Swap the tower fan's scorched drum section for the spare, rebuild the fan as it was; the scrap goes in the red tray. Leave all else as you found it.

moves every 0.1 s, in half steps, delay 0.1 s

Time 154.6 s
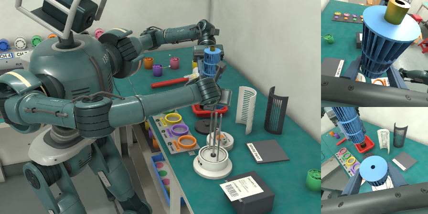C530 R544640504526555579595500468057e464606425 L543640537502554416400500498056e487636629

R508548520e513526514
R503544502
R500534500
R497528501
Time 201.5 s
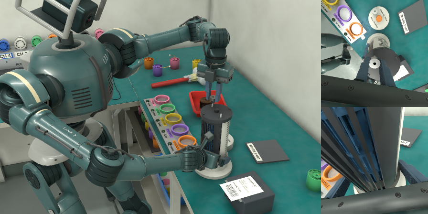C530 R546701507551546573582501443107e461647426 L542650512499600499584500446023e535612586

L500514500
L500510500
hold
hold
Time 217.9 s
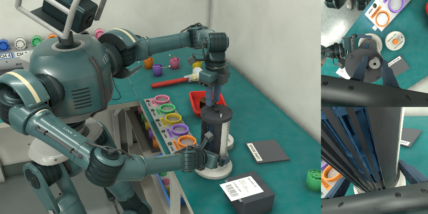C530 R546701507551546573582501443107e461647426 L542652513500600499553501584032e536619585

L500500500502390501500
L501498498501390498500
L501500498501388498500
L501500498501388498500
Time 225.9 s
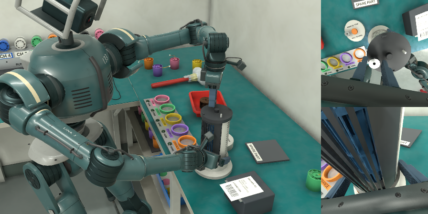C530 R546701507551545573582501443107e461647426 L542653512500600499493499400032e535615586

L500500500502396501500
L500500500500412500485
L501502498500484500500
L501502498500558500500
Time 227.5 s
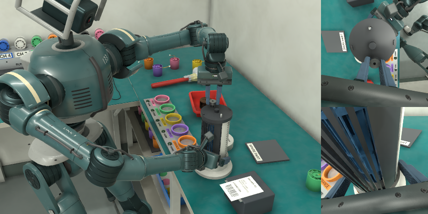C530 R546701507551545573582501443107e461647426 L542653513500600500404500528023e535617586

L499500497499604502500
L499500497499604502500e501498496
L498500499501602503500
L498500499501604503500
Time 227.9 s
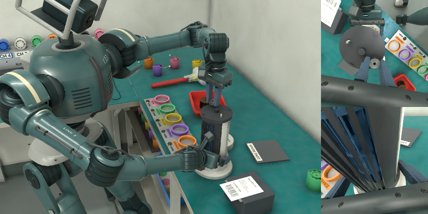C530 R546701507551546573582501443107e461647426 L542653513500600500451500587023e535617586

L498500499501604503500
L498500499499604502500
L498500499499604502500
L498500499500596500500e500498500
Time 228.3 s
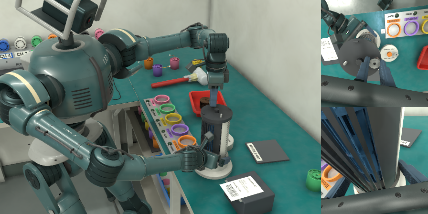C530 R546701507551546573582501443107e461647426 L542653513500600500525501597023e536619585

L498500499500562500500
L500500500500524500500
hold
hold
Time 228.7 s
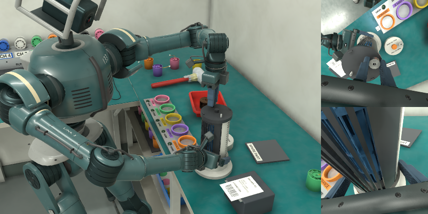C530 R546701507551546573582501443107e461647426 L542653513500600500550500587024e536618586

L501500498500502500510
L501500498500502500509
hold
hold
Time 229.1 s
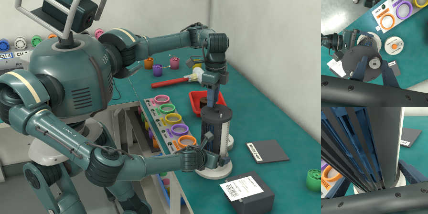C530 R546701507551546573582501443107e461647426 L542653512500600500551500586033e536618585

L500498500
L500482500
L501462503500496500500
L505452513500480500500e494468508
L511456527500460500500e489468519
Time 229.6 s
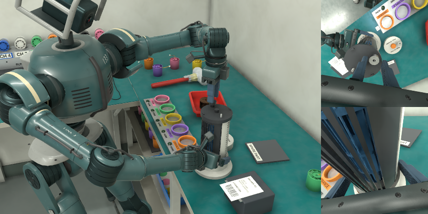C530 R546701507551545573582501443107e461647426 L542646514500600500545500589033e535615586

L516472540500432500500e484486533
L520494548500408500500e482500536
L520516548500398500500e480508540
L517532543500396500500e479514541
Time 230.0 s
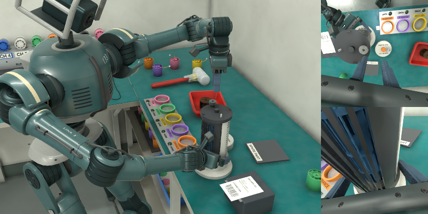C530 R546701507551545573582501443107e461647426 L546644523500600499485501599033e531614594

L514542539500396500500e478514538
L512548535503394499500e480510532
L511550530503394499500
L512552525501394498500
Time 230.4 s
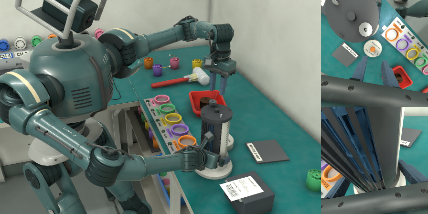C530 R546701507551545573582501443107e461647426 L549654531500600500419500559033e527616601

L510554524500396500500
L509554523500400500500
L509560526501416498500
L509568526501440498500
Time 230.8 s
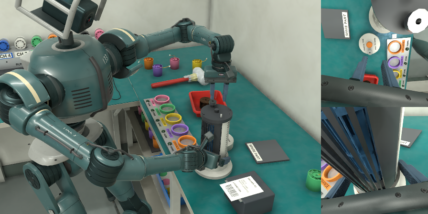C530 R546701507551545573582501443107e461647426 L551666536500600500400500490033e524620606

L511584527500466500500
L511596527
L510604528
L509600526
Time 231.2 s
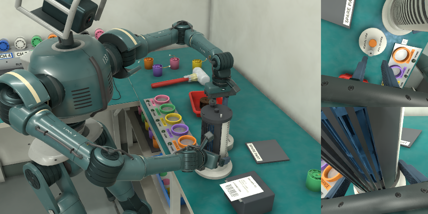C530 R546701507551545573582501443107e461647426 L554686542499600500403499475033e520623610

L507578517
L503554509
L501528503
hold
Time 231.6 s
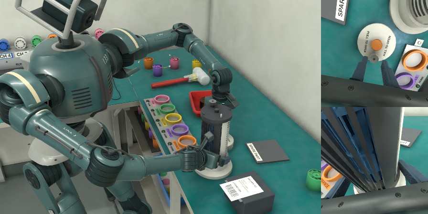C530 R546701507551545573582501443107e461647426 L554699545499600500403499475033e520625610

hold
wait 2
L501514506501500498500
L498530511
L499534509
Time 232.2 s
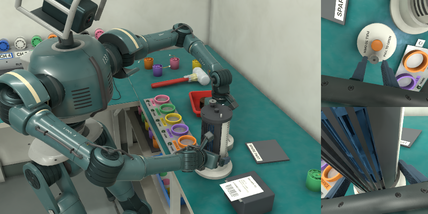C530 R546701507551545573582501443107e461647426 L554701545500600500403500476033e520626610

L501528503500500500488
L500516500
hold
hold
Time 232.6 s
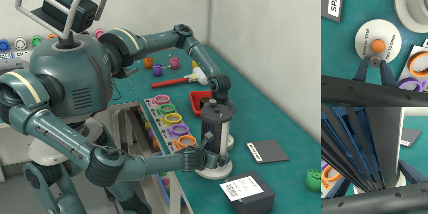C530 R546701507551546573582501443107e461647426 L554706546500600500403500476023e521627609

L500498500
L500482500
L501462498
L499446497500496500500
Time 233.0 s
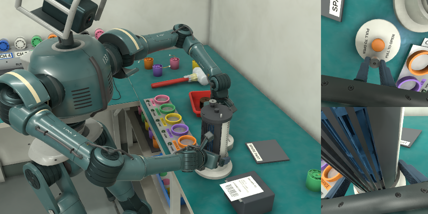C530 R546701507551545573582501443107e461647426 L554702546500600500403500475023e520626610

L501434496500488500500
L501414491500464500500
L499398484500440500500
Re498500499 L497392476500422500500e508480491
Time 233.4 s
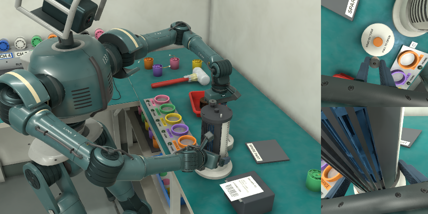C530 R546701507551545573582501443107e461647426 L554684544500600500413500451023e519623611

L496392468500412500500
L494396459500408500500
L491402453500406500500
L491406443500406500500
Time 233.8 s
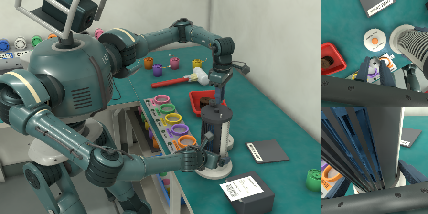C530 R546701507551545573582501443107e461647426 L552661536500600500462500407023e524619605

L491410433502406501500
L490422420502406501500e544464426
L486434410501404498500e540458418
L485454402501406498500e535464415
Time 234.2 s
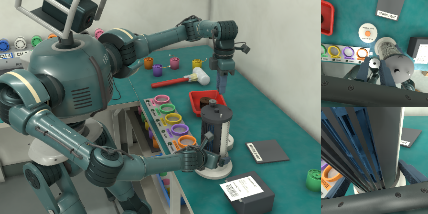C530 R546701507551546573582501443107e461647426 L549643520500600501531501405023e533612590

L482472395500408500500e526454413
L483498394500416500500e520460412
L485518402498430499500e515478418
L490532427498458499500
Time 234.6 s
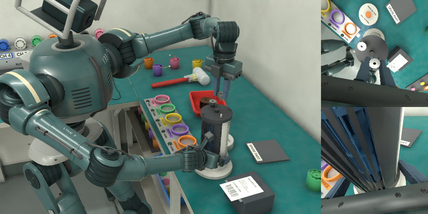C530 R546701507551546573582501443107e461647426 L545642497500600501580501440023e538604571

L493532454498480499500
L498520479
hold
hold
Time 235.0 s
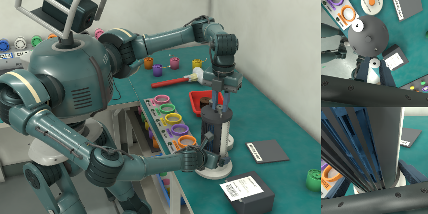C530 R546701507551546573582501443107e461647426 L544646491500600500585500448023e539605566

hold
L505502511
L511506520
L511510520
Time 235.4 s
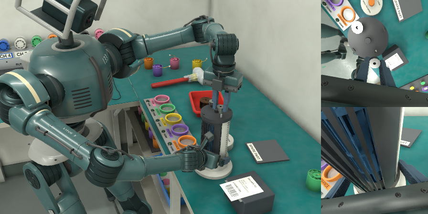C530 R546701507551545573582501443107e461647426 L545646493500600500585500447023e539606568

L508514513
L504516505
L502516501
L502516501
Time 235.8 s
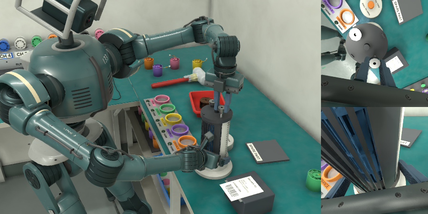C530 R546701507551545573582501443107e461647426 L546650495500600500585500447023e539607570

L500514500
L500510500
hold
hold
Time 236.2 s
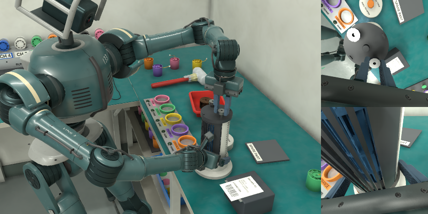C530 R546701507551546573582501443107e461647426 L546652495500600500585500447023e539608570

L502500501502544501500
L502500501502586501500
L502500501502602501500
L502500501500604500500
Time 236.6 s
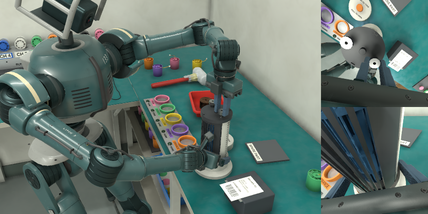C530 R546701507551545573582501443107e461647426 L546652495500600500549501413023e539609569

L502500501500604500500e500500500
L502500501502604501500
L503500499502604501500
L503500499499604502500
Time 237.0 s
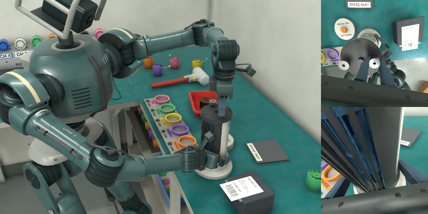C530 R546701507551545573582501443107e461647426 L546652495500600501473501404023e539610569

L501500498499604502500
L501500498500604500500
L501500498500604500500
L501500498500604500500e500500500
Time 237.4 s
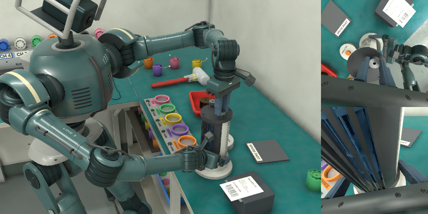C530 R546701507551545573582501443107e461647426 L546652495500600501413500450023e540612569

L501500498500604500500
L501500498501604503500
L501500498501606503500
L499500497499606502500
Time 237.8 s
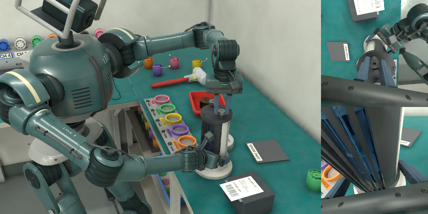C530 R546701507551545573582501443107e461647426 L547652495500600501404500526023e540613569

L499500497499604502500
L499500497500604500500
L498500499500604500500e500500500
L498500499501604503500
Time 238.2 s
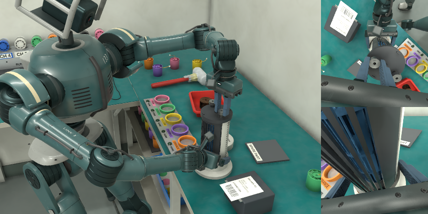C530 R546701507551545573582501443107e461647426 L547652495501600500450501587023e540614569

L498500499501604503500
L498500499501604503500
L498500499501604503500
L498500499501604503500
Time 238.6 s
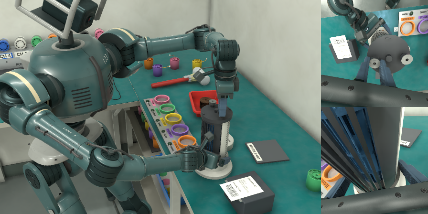C530 R546701507551545573582501443107e461647426 L547652495500600500525500597023e540615569

L498500499500604500500e500500500
L498500499500604500500
L497500501501604503500
L499500502501598503500
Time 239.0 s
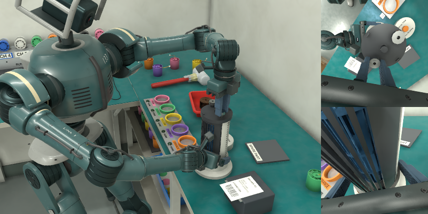C530 R546701507551545573582501443107e461647426 L547652495500600500586500551023e540616569

L499500502502560501500
L499500502500522500500
hold
hold
